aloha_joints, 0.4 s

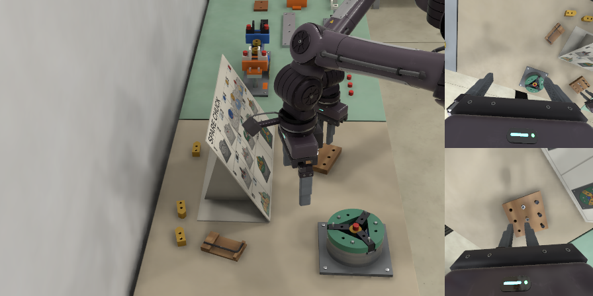R joints 88 89 -124 117 -56 -16 -104, 294 -392 89, 0 0 -100, 61 -79 0, 24. L joints 124 19 -116 92 -75 31 159, 505 80 368, 0 0 -100, 0 -100 0, 110. Torso joints 890. Base. Camera 757 979 1161, -10 -79 -61, -98 16 -5
[2.157, 0.334, -2.025, 1.597, -1.315, 0.542, 2.777, 1.00, 1.528, 1.561, -2.170, 2.050, -0.979, -0.285, -1.820, 0.22, 0.890, 0.000, 0.000, 0.000]

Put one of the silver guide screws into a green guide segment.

[2.157, 0.335, -2.026, 1.596, -1.315, 0.542, 2.775, 1.00, 1.481, 1.608, -2.174, 1.935, -0.908, -0.235, -2.155, 0.22, 0.890, 0.000, 0.000, 0.000]
